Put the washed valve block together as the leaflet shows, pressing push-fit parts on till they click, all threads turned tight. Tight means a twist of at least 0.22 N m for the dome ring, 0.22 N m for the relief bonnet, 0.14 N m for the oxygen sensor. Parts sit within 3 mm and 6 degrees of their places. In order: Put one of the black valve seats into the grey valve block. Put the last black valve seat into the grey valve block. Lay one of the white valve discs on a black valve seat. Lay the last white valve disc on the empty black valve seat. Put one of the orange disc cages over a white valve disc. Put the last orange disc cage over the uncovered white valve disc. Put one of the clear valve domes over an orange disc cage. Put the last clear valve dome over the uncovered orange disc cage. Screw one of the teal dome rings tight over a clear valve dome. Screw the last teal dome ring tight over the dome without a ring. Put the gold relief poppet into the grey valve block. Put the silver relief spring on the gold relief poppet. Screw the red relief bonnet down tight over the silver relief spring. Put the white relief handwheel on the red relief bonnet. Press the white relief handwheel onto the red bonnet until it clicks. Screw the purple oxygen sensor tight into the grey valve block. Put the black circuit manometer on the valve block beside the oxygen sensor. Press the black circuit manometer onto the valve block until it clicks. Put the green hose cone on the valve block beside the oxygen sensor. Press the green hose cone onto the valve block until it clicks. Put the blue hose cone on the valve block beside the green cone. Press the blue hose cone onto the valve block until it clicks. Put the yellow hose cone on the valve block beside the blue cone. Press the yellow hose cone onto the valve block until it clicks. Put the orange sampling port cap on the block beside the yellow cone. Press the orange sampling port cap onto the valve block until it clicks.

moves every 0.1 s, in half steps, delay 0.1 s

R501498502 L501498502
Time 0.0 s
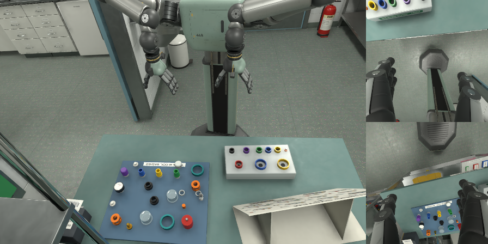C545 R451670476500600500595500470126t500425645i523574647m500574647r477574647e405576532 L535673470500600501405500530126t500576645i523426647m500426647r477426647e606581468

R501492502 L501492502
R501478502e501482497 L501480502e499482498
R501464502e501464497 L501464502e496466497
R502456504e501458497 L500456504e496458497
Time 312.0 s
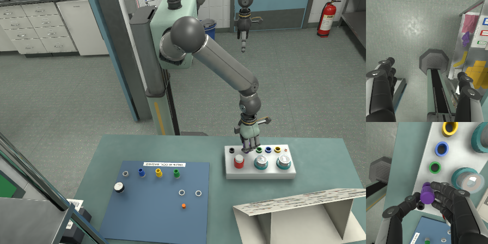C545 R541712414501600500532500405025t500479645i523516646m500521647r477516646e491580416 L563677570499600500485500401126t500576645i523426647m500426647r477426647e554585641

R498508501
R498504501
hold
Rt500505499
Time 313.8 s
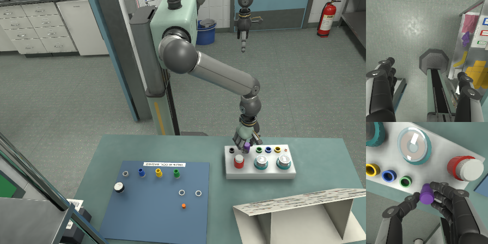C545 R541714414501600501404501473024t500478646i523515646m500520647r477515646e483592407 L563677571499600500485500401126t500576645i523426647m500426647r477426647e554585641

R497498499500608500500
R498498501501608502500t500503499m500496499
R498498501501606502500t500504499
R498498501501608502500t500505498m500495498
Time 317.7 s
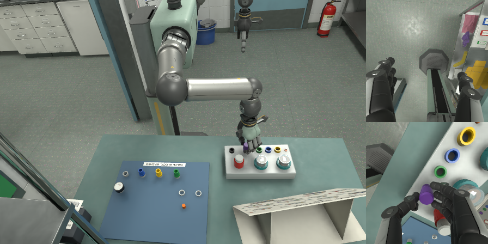C545 R541714414500600501556500417027t500476646i523516646m500521647r477516646e474615399 L563677570499600500485500401126t500576645i523426647m500426647r477426647e554585641

Rt500497500i500504500m500504500r500504500
Rt500495499i500507500m500504499r500507500
Ri500507500r500507500
Rt500499500r500505501
R497498504500498500500t500501500i500503501
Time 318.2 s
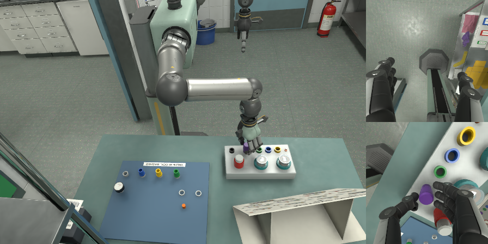C545 R541714414500600501556500417034t500473645i523521646m500524647r477521646e474615399 L563677570499600500485500401126t500576645i523426647m500426647r477426647e554585641

R496496502500486500500
R498496501499472498500
R498496501499456498500
R498498501500438500500
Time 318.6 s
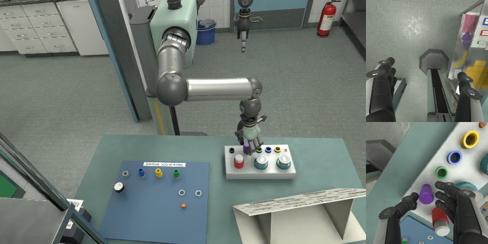C545 R541714414500600501564500423035t500473645i523525647m500525646r477525647e474615399 L563677570499600500485500401126t500576645i523426647m500426647r477426647e554585641

R496498502498416501500
R497498504497398499500
R499498503499392498500
R498498501499392498500
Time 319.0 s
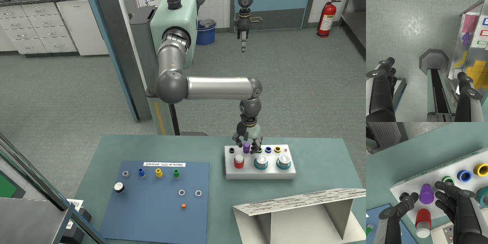C545 R541714414500600500596500473035t500473645i523525647m500525646r477525647e475613400 L563677570499600500485500401126t500576645i523426647m500426647r477426647e554585641

R496496502497392499500
R496498502497390499500
R497498504498392501500
R497496504500390500500
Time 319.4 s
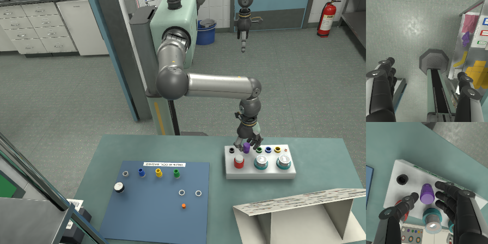C545 R541714414501600500591499542035t500473645i523525647m500525646r477525647e476609400 L563677570499600500485500401126t500576645i523426647m500426647r477426647e554585641

R496498502500390500500
R498498501499390498500
R496498502497392499500
R497498504499392498500
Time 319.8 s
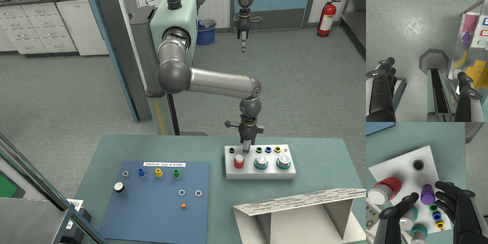C545 R541714414500600501521499598035t500473645i523525647m500525646r477525647e478604402 L563677570499600500485500401126t500576645i523426647m500426647r477426647e554585641

R497498504499390498500
R499498503497392499500
R499496503497390499500
R496498502500390500500
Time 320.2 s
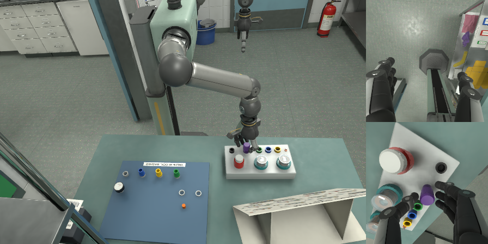C545 R541714414501600500444500583035t500473645i523525647m500525646r477525647e480599404 L563677570499600500485500401126t500576645i523426647m500426647r477426647e554585641

R496498502500390500500
R496498502499390498500
R497498504499392498500
R499498503499392498500
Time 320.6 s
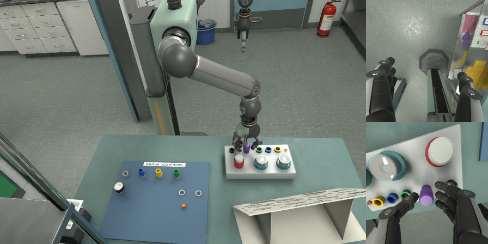C545 R541714414500600501401500515035t500473645i523525647m500525646r477525647e483594406 L563677570499600500485500401126t500576645i523426647m500426647r477426647e554585641

R499498503499392498500
R497498504499390498500
R496498502499390498500e526472521
R496498502499390498500
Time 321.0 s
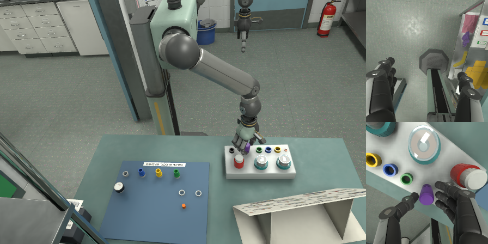C545 R541714414500600501421501439035t500473645i523525647m500525646r477525647e486588409 L563677570499600500485500401126t500576645i523426647m500426647r477426647e554585641

R497498504499392498500
R497498504499396498500
R498498501499408498500
R498498501500428500500t500503500i500497500m500498500r500497500
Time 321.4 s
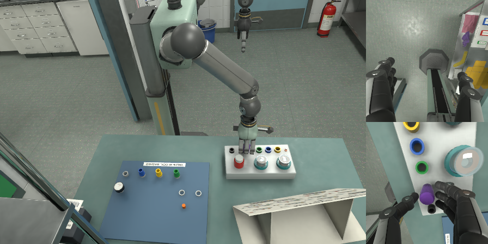C545 R541714414501600501490501401035t500473645i523525647m500525646r477525647e491583414 L563677570499600500485500401126t500576645i523426647m500426647r477426647e554585641

R498498501500452500500t500506500i500494500m500495500r500494500
R499498503500468500500t500509500i500491500m500492500r500491500
Rt500511500i500489500m500490500r500489500
R496496502499496498500t500501500i500494500m500501500r500494500
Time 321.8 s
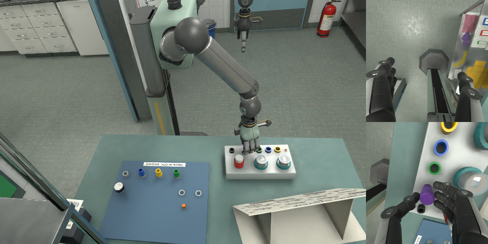C545 R541714414500600501530501405026t500478645i523520647m500522647r477520647e493581416 L563677570499600500485500401126t500576645i523426647m500426647r477426647e554585641

Ri500494499m500501499r500494499
Ri500494500r500494500
hold
Ri500495500r500495500
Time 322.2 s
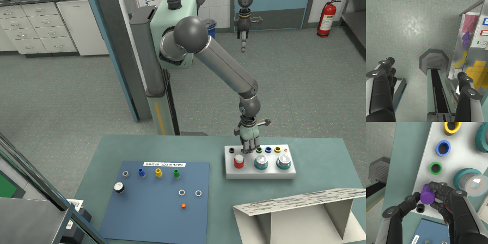C545 R541714414501600501532500405027t500478646i523513647m500523647r477512647e493580416 L563677571499600500485500401126t500576645i523426647m500426647r477426647e554585641

R499498503i500494499r500494499
Rt500507498i500497499m500498500r500497499
Rt500515494i500495497m500493498r500495497
Rt500522491i500492496m500489497r500493496
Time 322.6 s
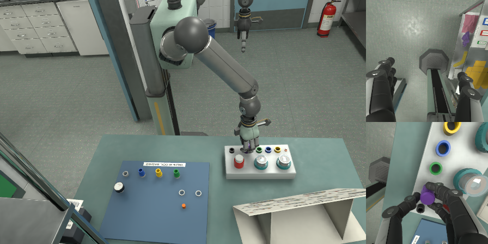C545 R541714414501600501531500405026t500479645i523506646m500523646r477505646e493581416 L563677570499600500485500401126t500576645i523426647m500426647r477426647e554585641

Ri500493496m500488496r500493496
Ri500495498m500486496r500495498
Rt500519492i500498500m500484495r500497499
Ri500500501
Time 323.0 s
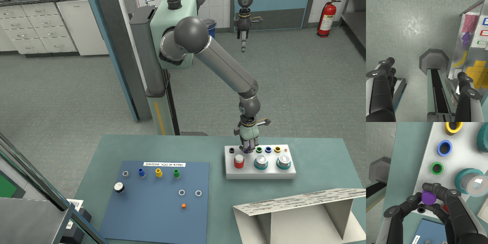C545 R541714415501600501531500405023t500483644i523500643m500523646r477498642e493581416 L563677571499600500485500401126t500576645i523426647m500426647r477426647e554585641

Rm500483495
hold
R500496496500514500500
R500496496500536500500
R500496496500564500500
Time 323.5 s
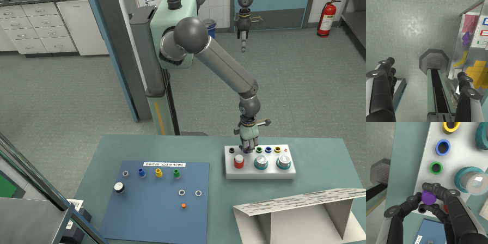C545 R541714415501600501528501404023t500483644i523500644m500523647r477497642e493581416 L563677571499600500485500401126t500576645i523426647m500426647r477426647e554585641

R500496496498588501500
R500496496499604503500
R497496495501610502500
R497496495500608500500
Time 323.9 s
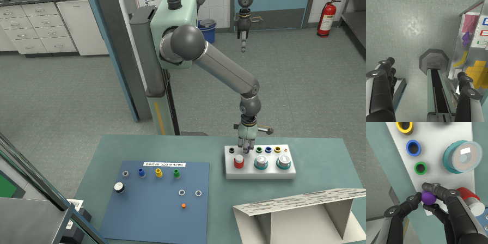C545 R542714415500600501469501405023t500483645i523499644m500523647r477497642e490584412 L563677571499600500485500401126t500576645i523426647m500426647r477426647e554585641

R495496494500608500500t500519491i500502501
R493496494501608502500
R493496494499610503500
R492496497499610503500
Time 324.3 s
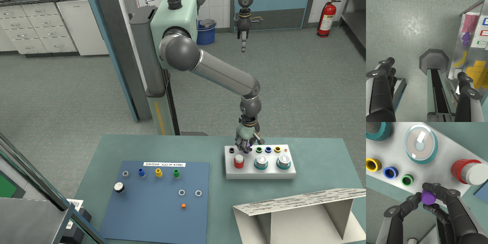C545 R542714414501600501406501465022t500483645i523500644m500523647r477497642e485590408 L563677571499600500485500401126t500576645i523426647m500426647r477426647e554585641

R492496497501610502500
R490496498501608502500
R490496498501608502500
R489496501501610502500
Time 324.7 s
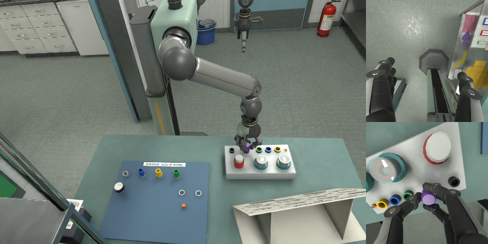C545 R542714414501600501410500543023t500483645i523501644m500523647r477497642e482596405 L563677570499600500485500401126t500576645i523426647m500426647r477426647e554585641

R490496502501608502500i500496498m500484495
R490496502501610502500
R491494504501610502500
R492494506501608502500
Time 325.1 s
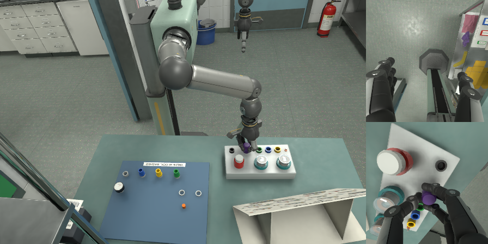C545 R542715413501600501459500591023t500483644i523499643m500523647r477497642e479602403 L563677570499600500485500401126t500576645i523426647m500426647r477426647e554585641

R494494505501608502500
R494494507501608502500
R496494506502608499500
R496494506502610499500
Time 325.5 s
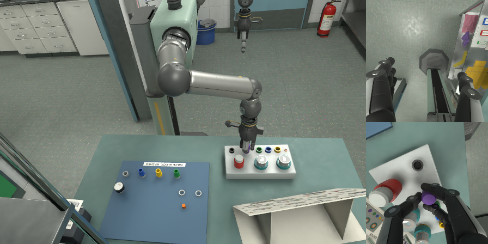C545 R541715413500600500536500593023t500483644i523497643m500523647r477497642e477606401 L563677570499600500485500401126t500576645i523426647m500426647r477426647e554585641

R499494507502608499500
R501494506501608502500t500518492i500499499m500483494
R503494505500610500500
R504494505500608500500
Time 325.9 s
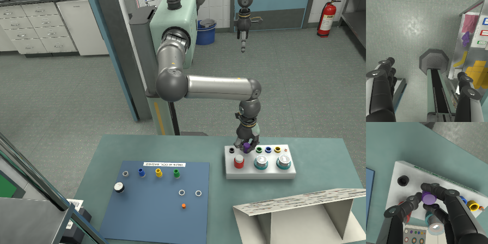C545 R540715414500600500596500528022t500483644i523497642m500523647r477497642e475611400 L563677570499600500485500401126t500576645i523426647m500426647r477426647e554585641

R504494503502608499500
R505494502501608497500
R506494499499610498500
R506494499500594500500
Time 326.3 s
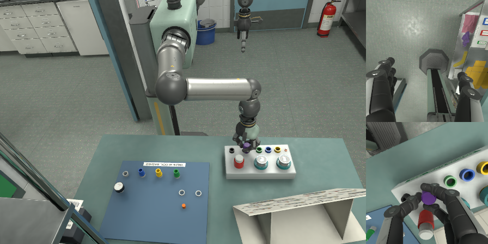C545 R540715414500600501587500451022t500483644i523497642m500523647r477497642e474614399 L563677571499600500485500401126t500576645i523426647m500426647r477426647e554585641

R505494497500574500500
R505494496499546498500
R505494496499520498500
hold
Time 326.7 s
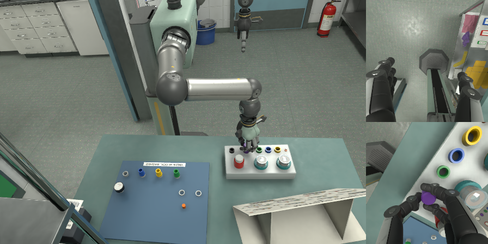C545 R540715415500600501557501418022t500483645i523497642m500523646r477497642e475615399 L563677571499600500485500401126t500576645i523426647m500426647r477426647e554585641

hold
R498498501500500500500i500501500m500483494
hold
hold
hold
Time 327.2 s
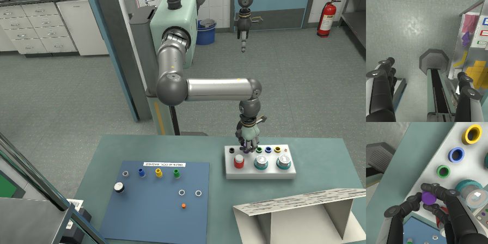C545 R540715415499600501556501417022t500483644i523497642m500523646r477497642e475615399 L563677570499600500485500401126t500576645i523426647m500426647r477426647e554585641

hold
R498498501
hold
hold
Rt500516493m500481493
R498498501
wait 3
Rt500513495i500499500m500485496
Rt500504499m500495499
Rt500499500i500501500m500501500
Rr500501500
Rt500499500i500502500r500502500
Ri500502500m500501500
Rt500497500i500504501m500503500r500504501
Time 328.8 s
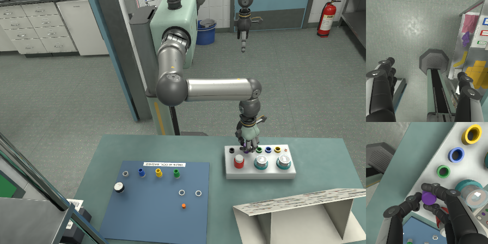C545 R540715415499600501556501417027t500481645i523498642m500526647r477498642e474615399 L563677570499600500485500401126t500576645i523426647m500426647r477426647e554585641

Rt500493499i500514502m500507500r500511502
Rt500489500i500525504m500508500r500520504
Rt500493500i500530503m500505500r500521503
Rt500497500i500518502m500502500r500516502
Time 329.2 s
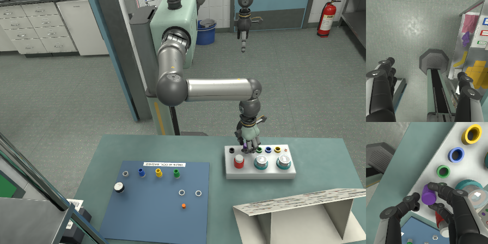C545 R540715415499600501556501417040t500474645i523515645m500532647r477512645e474615399 L563677570499600500485500401126t500576645i523426647m500426647r477426647e554585641

Ri500505501m500499500r500509501
R499496503500498500500m500498500r500505501
R502494499499490498500m500497500
R504492494498478496500m500497500
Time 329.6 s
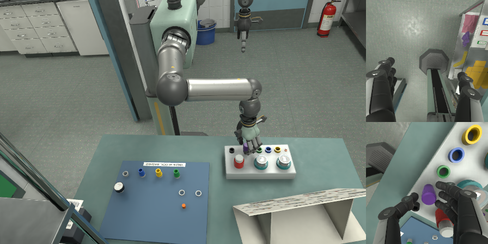C545 R540715415499600501557501418041t500473645i523526646m500532647r477524646e475615399 L563677570499600500485500401126t500576645i523426647m500426647r477426647e554585641

R502494495499458498500m500497500
R500496500500438500500m500497500
R497498504497416499500m500497500
R497498504497402499500m500497500
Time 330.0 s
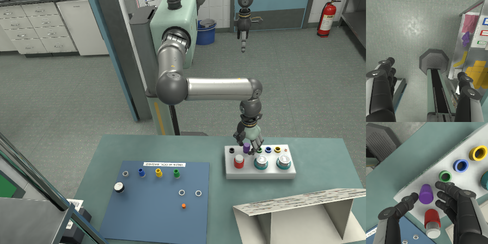C545 R541714414500600501583500444038t500473645i523525646m500529647r477525647e475614399 L563677570499600500485500401126t500576645i523426647m500426647r477426647e554585641

R496498502497392499500m500497500
R498498501500392500500
R498498501500390500500
R496498502499390498500
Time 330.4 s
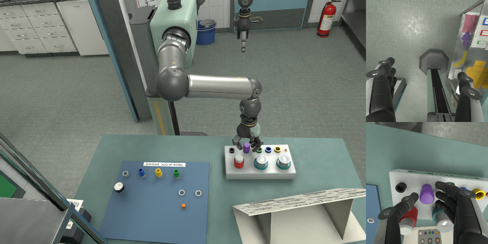C545 R541714414500600501598500520035t500473645i523525646m500526647r477525647e476611400 L563677570499600500485500401126t500576645i523426647m500426647r477426647e554585641

R497496504497390499500
R497496504497390499500
R496498502498390501500
R499498503500390500500
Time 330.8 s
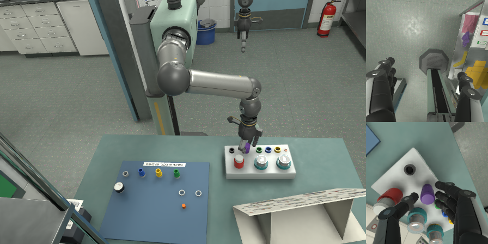C545 R541714414500600500551500586035t500473645i523525646m500525647r477525647e477606401 L563677570499600500485500401126t500576645i523426647m500426647r477426647e554585641

R497498504499392498500
R496498502499392498500
R496498502499392498500
R497498504499392498500
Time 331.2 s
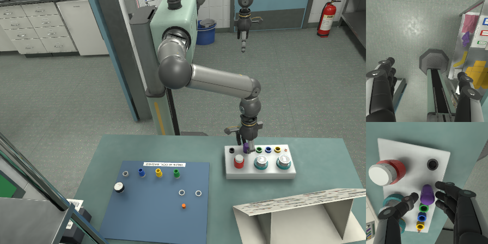C545 R541714414501600501473500596035t500473645i523525646m500525647r477525647e479602403 L563677570499600500485500401126t500576645i523426647m500426647r477426647e554585641

R499498503497390499500
R496498502498392501500
R497498504500390500500
R499498503499390498500
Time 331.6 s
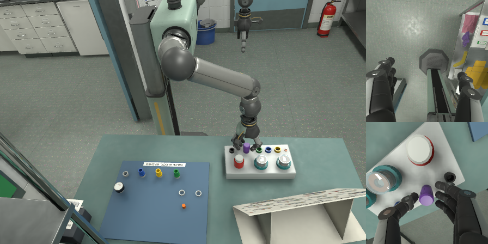C545 R541714414500600500417500555035t500473645i523525646m500525647r477525647e482596405 L563677570499600500485500401126t500576645i523426647m500426647r477426647e554585641

R498498501499390498500
R496498502499390498500
R497498504499392498500e522470518
R497498504499390498500
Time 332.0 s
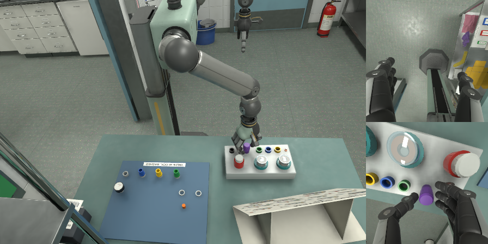C545 R541714414500600501403501477035t500473645i523525646m500525647r477525647e485591408 L563677570499600500485500401126t500576645i523426647m500426647r477426647e554585641

R497498504499392498500
R496498502499392498500
R498496501499392498500
R499498503500394500500
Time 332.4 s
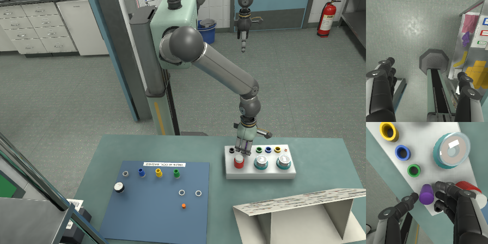C545 R541714414501600501450501413035t500473645i523525646m500525647r477525647e489585412 L563677570499600500485500401126t500576645i523426647m500426647r477426647e554585641

R499498503500408500500
R496498502499426498500t500501500i500499500m500498500r500498500
R496498502499450498500t500504500i500495500m500495500r500495500
R497498504500468500500t500508500i500492500m500492500r500491500
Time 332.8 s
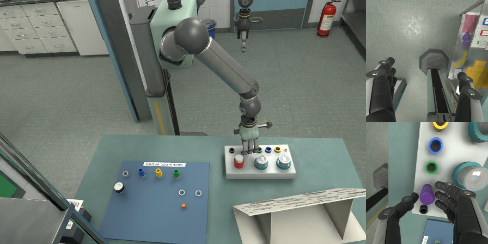C545 R541714414500600501521500402033t500473645i523525646m500524647r477524647e493581415 L563677570499600500485500401126t500576645i523426647m500426647r477426647e554585641

R498498501500484500500t500510500i500490500m500490500r500489500
Rt500511500i500490500m500501500r500495500
Rt500499500i500496500r500495500
R499498503i500495500m500501499r500495500
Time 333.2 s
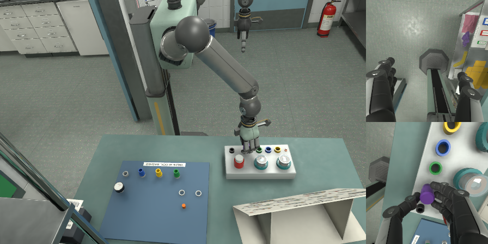C545 R541714414500600501531501405025t500480646i523514646m500523648r477515647e494580416 L563677570499600500485500401126t500576645i523426647m500426647r477426647e554585641

Ri500495500r500495500
Rr500494500
Ri500495500r500494500
Ri500495500r500494500
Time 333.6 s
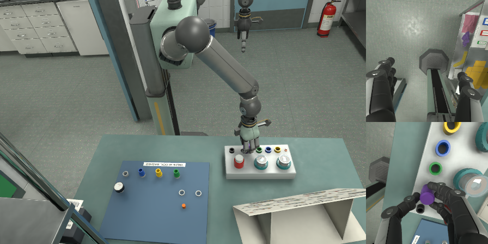C545 R541714414500600501531501405028t500477645i523510647m500523647r477509647e494580416 L563677570499600500485500401126t500576645i523426647m500426647r477426647e554585641

Ri500495500
Rt500508498i500497499m500495499r500496498
Rt500516494i500495496m500491497r500493496
Rt500521491i500492495m500487496r500491495
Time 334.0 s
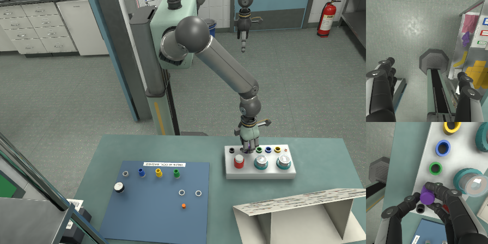C545 R541714414500600501531501405025t500479644i523505646m500522647r477503646e494580416 L563677570499600500485500401126t500576645i523426647m500426647r477426647e554585641

Rt500519492
Ri500496499m500485496
Ri500500501m500484495
Rt500518492m500483495
R499498498500502500500r500499500
R499496498500522500500e503500501
